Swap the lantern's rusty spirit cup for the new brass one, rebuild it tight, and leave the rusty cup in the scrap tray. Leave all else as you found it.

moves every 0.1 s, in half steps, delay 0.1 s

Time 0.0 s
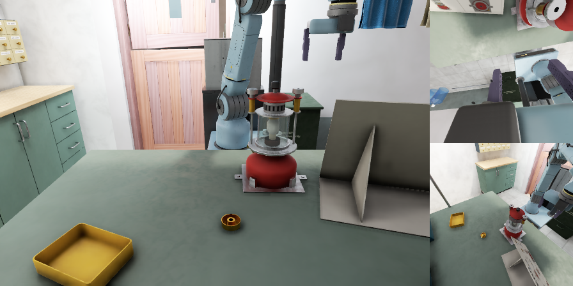C523 R578523435500600501400500505072e531478503

hold
B500496500
B500485500
B500471500
B500458500
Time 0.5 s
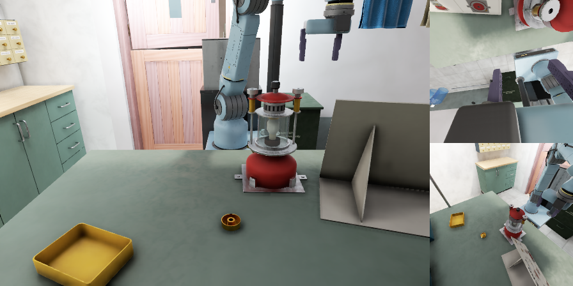C523 R574523436499600501400499505072e529478503

B500449500
B500445500
B500445499
B500449499
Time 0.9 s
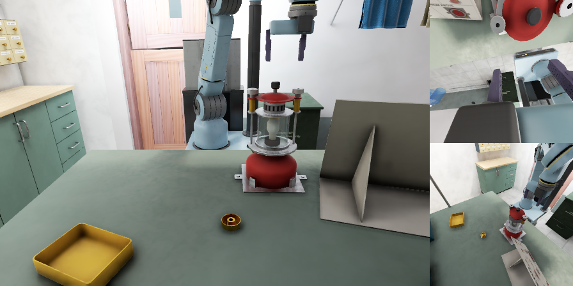C523 R551522437500600501400500505072e508478504

B500457500
B500468500
B500482500
hold
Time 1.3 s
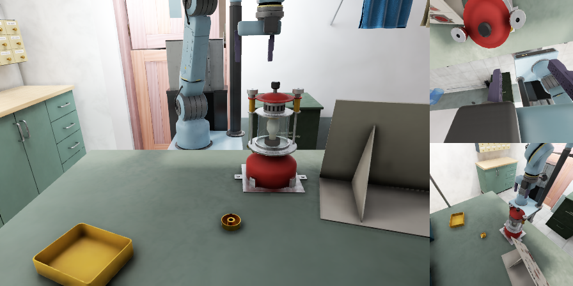C523 R533522438500600501400500505072e488478506

hold
hold
hold
hold
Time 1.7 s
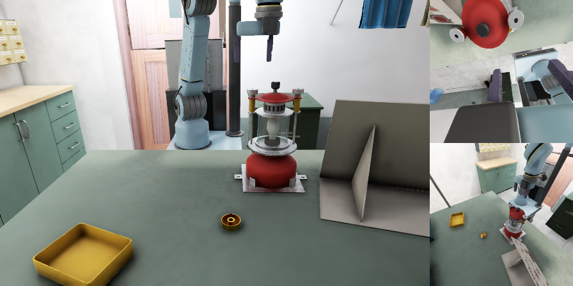C523 R533523438500600501400500505072e487478506

R497502495500518500463
R494502491498542500500
R488504486498568498500
R483506481500590498500
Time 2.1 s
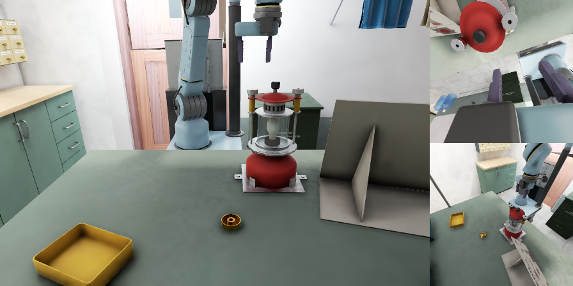C523 R532523437500600500404500528052e487478505

R482506478500600500500
R482506478500604500500
R482506478500602498500
R482508476500606498500
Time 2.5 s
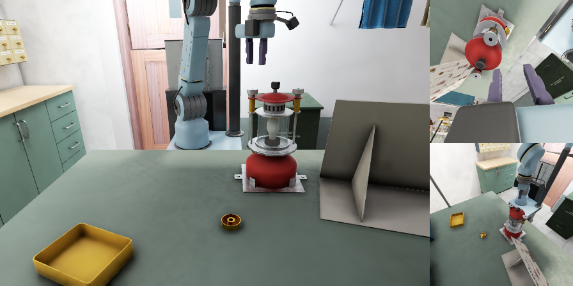C523 R528524432500600500450500586035e488479504

R482508478500604500500
R482506478500602500500
R482506478500602498500
R482506478500604498500
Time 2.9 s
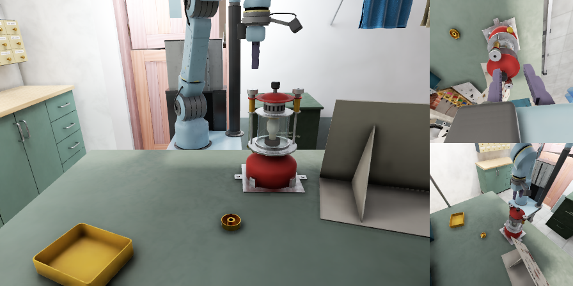C523 R524526427500600500526500597035e489480502

R482506478500604498500
R483506479500598498500
R487504483500578500500
R490504490500552500500
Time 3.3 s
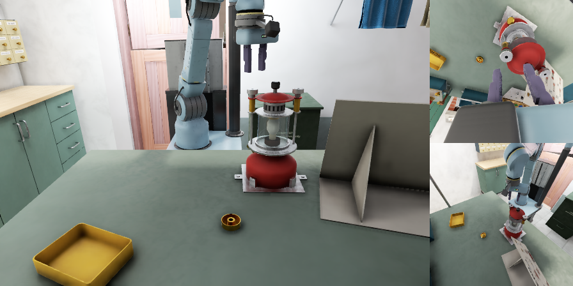C523 R520527422500600500585500553035e491481500

R495502495500528500500
hold
hold
hold
R500512502
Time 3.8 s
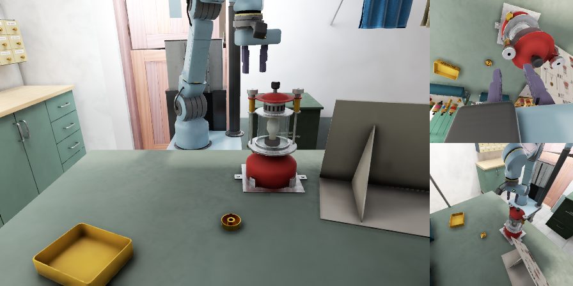C523 R519527422500600500593500537035e492481499

R499528504
R497546508
R496558509500498500500
R501548506
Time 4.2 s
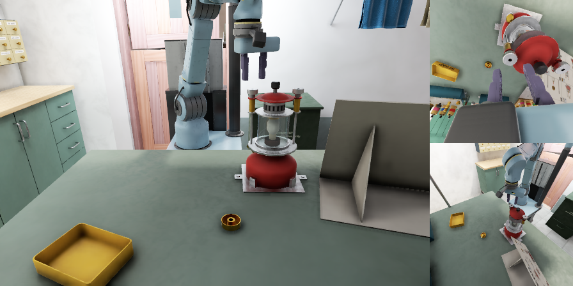C523 R519533422500600500593500537035e491481500

R508532503
R506516503
hold
R500500500
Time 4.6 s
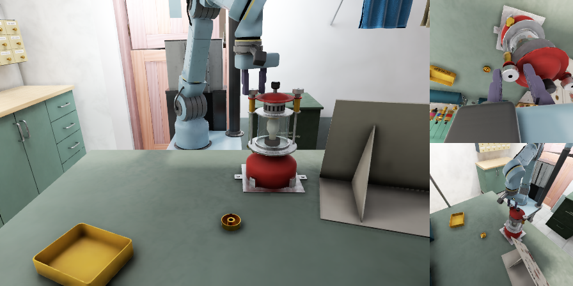C523 R520541423500600500593500538035e492481501

R500500500500500500482
hold
hold
hold
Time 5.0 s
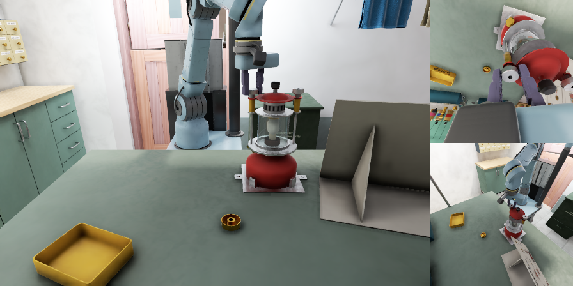C523 R520541424500600500593500538027e492481501

hold
hold
hold
hold
R501500496500468500500
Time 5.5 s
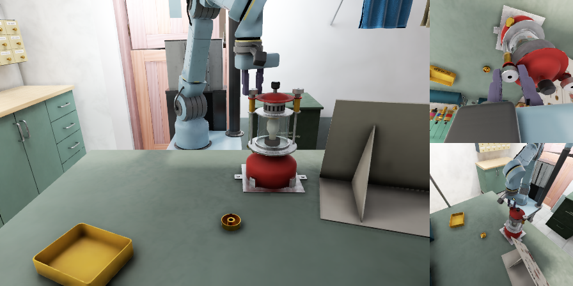C523 R520541424500600500593500538026e492481501

R503500492500434500500
R508500491500414500500
R509500494500406500500
R511500494500398502500
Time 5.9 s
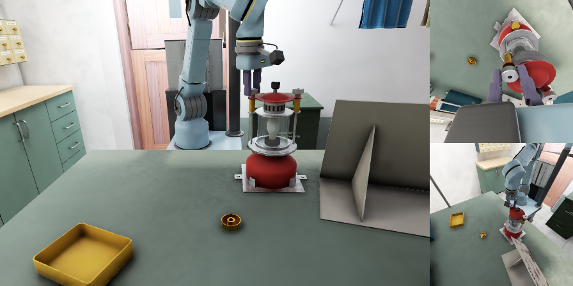C523 R521541422500600500563500578026e491481499

R513500496500394502500
R514498499498394500500
R514498502498394500500
R513498504498392500500
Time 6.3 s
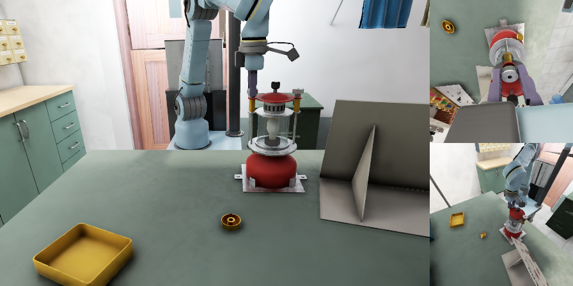C523 R523541421500600500488500599026e490482497

R513500508498394502500
R512500510498394502500
R510500512500394500500
R508500514500394500500
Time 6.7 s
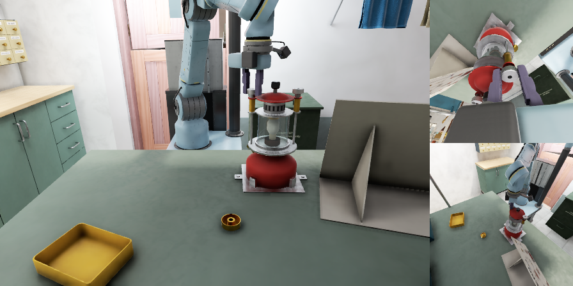C523 R525541422500600500420500560026e488482496

R505500515500394500500
R503500517500394502500
R499500516500394502500
R497500516500398502500
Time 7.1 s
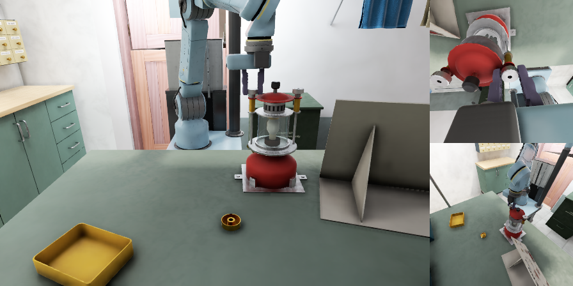C523 R526541425500600500401500483026e486481496

R493500515500400502500
R492500513500400502500
R490500512500400502500
R488500508500400502500
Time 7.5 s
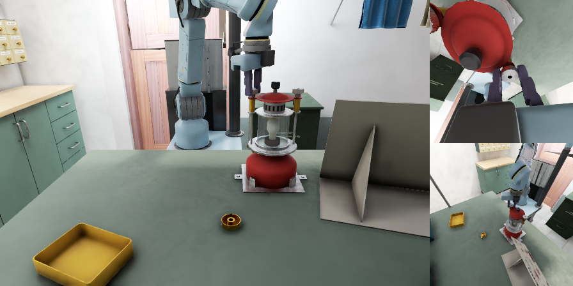C523 R525541427501600500441501419026e483481497

R488500508500402502500
R487500504498406502500
R487500502498404502500
R488500500500404502500
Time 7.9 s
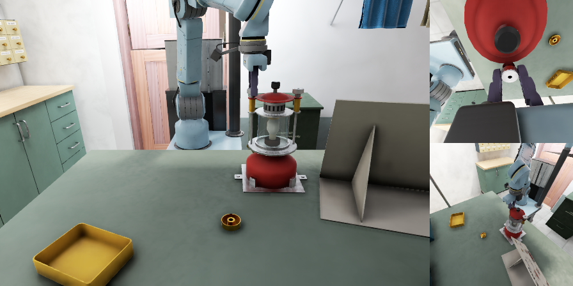C523 R523541428501600500511500401026e480480498

R488500498500402502500
R491500496498404502500
R493500495500412502500
R495500495500424502500
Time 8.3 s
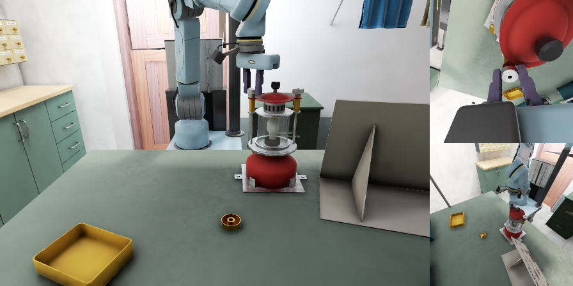C523 R520541427500600500574500433026e478480497

R497500495500450500500
hold
hold
hold
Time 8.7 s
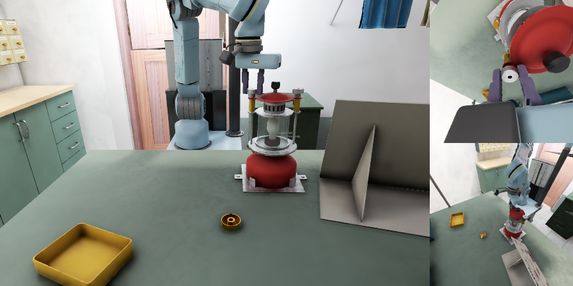C523 R520541426500600500591500458026e476481496

R501500504500532500510
R500500510500566500509
R504500513500584498500
R506500509500592498500
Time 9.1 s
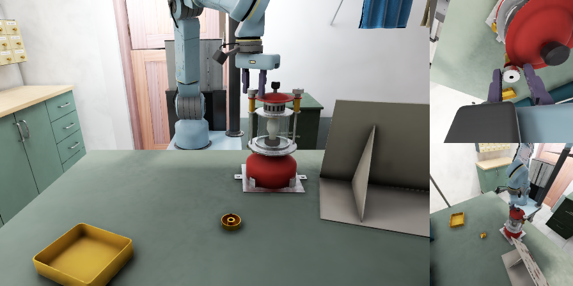C523 R520541428500600500573500431035e477480497

R511500508500596500500
R513500504500596500500
R514500502500598498500
R513500498500596498500
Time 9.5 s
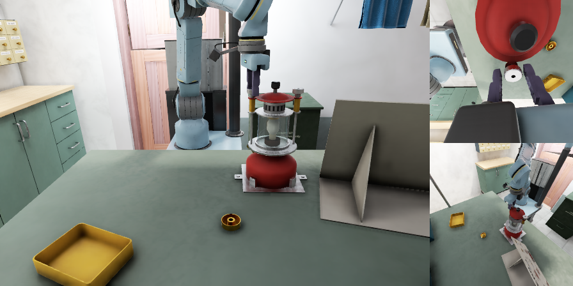C523 R523541429500600500508500400035e480480499

R513500496500596500500
R513500494500596500500
R514500492500600498500
R510500490500600498500
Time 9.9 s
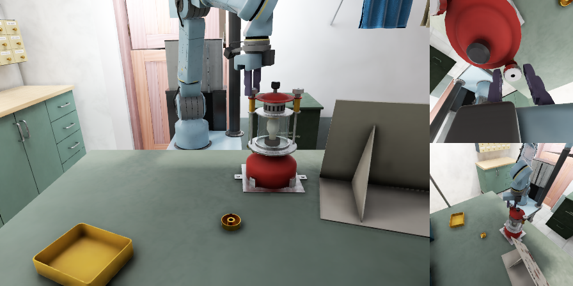C523 R525541428500600500438500421035e483480499

R508500487502602500500
R506500487502602500500
R502500486500602498500
R499500486500604498500
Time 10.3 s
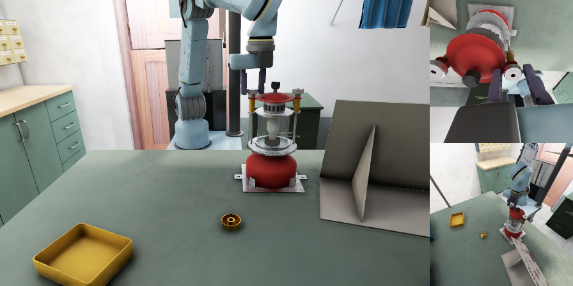C523 R527541425500600500401500487035e486481497

R497500485500606500500
R495500485500604500500
R490498486500606498500
R488500488500608498500
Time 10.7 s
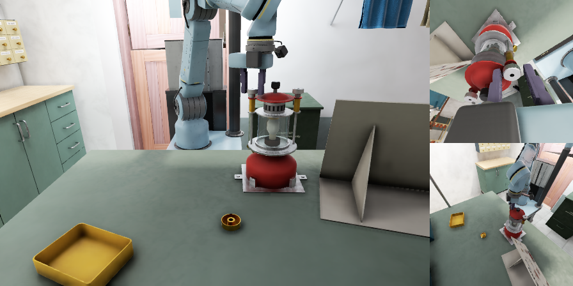C523 R526541422500600500422500563035e489482496

R487502494500606498500
R487500496502606498500
R484500497502604500500
R484500499500606500500
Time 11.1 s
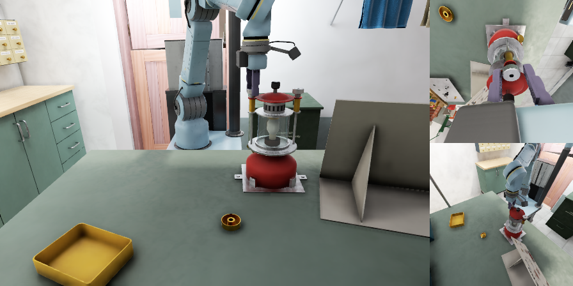C523 R523541421500600500492500600035e490482496

R485500505500606500500
R486500508500604498500
R490500510500600498500
R494500511500590500500
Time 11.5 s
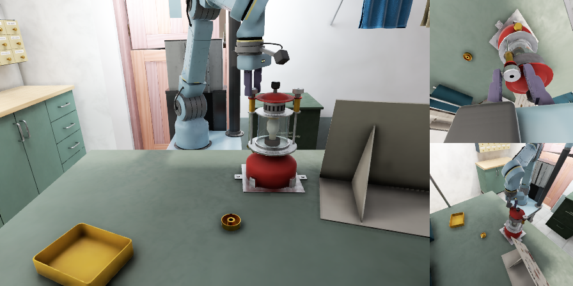C523 R520541422500600500566500576035e492482498

R498500510500574500482
R501500504500518500500
R503500496500456500500
R507500493500420500500
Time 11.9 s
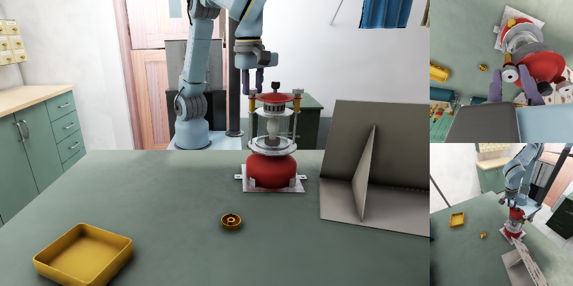C523 R520541423500600500586500552026e492481501

R510500492500404500500
R511500494500398500500
R513500496498394500500
R514500499498392500500
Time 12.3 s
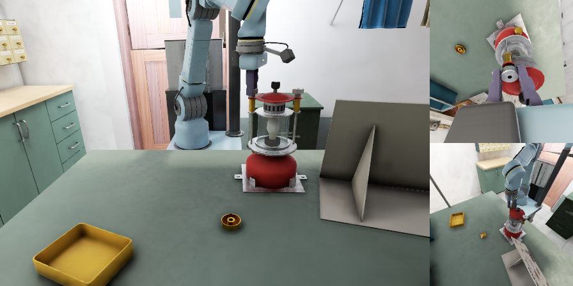C523 R522541422500600500530500595025e491482498

R514500500498394502500
R513500504498394502500
R513500506498394500500
R512500510500394500500
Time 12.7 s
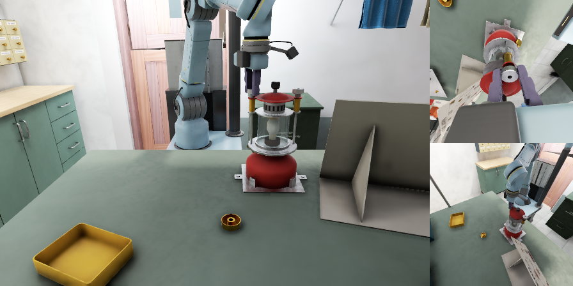C523 R524541422500600500452500588025e490482496

R510500512500394500500
R508500514500394500500
R505500515498390502500
R503500517498394502500
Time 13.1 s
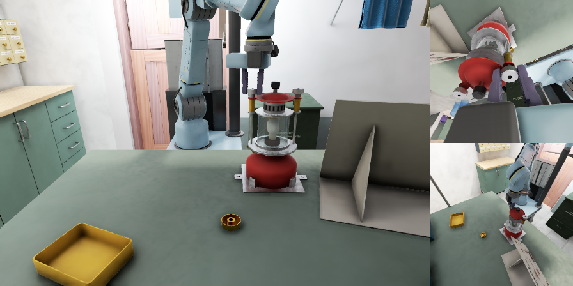C523 R526541423500600500403500526025e488482496

R501500516500396502500
R497500516502398502500
R495500515502398502500
R492500513500398502500
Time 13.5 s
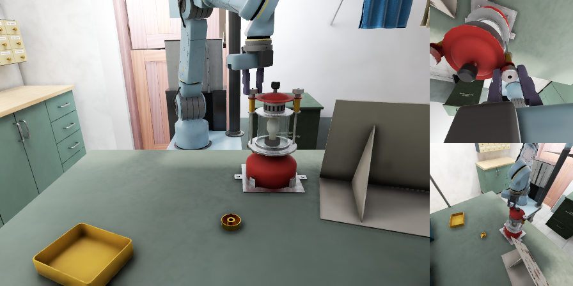C523 R526541426501600500414500450025e485481497

R490500512500398502500
R490500510500400502500
R488500508500400502500
R487500506500402502500
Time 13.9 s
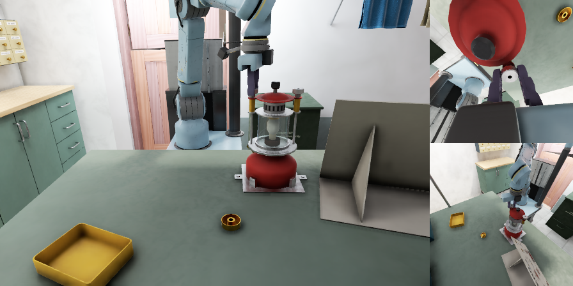C523 R524541427501600500473501404025e482480498

R487502502498402502500
R488502500498402502500
R488500498500402502500e481502493
R489500496500404502500
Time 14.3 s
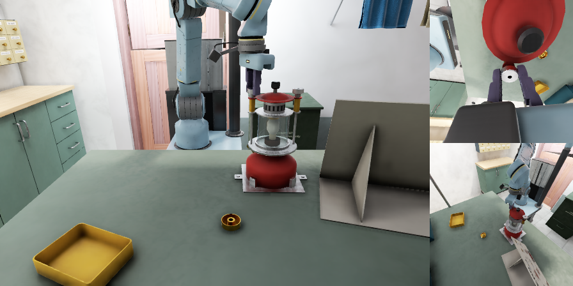C523 R522541427500600500545500411025e479480498

R491500494500410502500
R493502495500420502500
R497502495500450500500
hold
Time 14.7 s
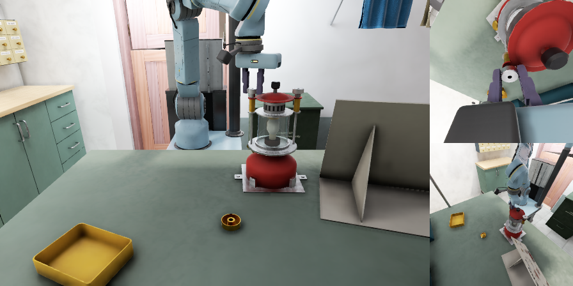C523 R520541426500600500589500454025e476481496

R500502500500496500500
hold
hold
R499502504500534500510
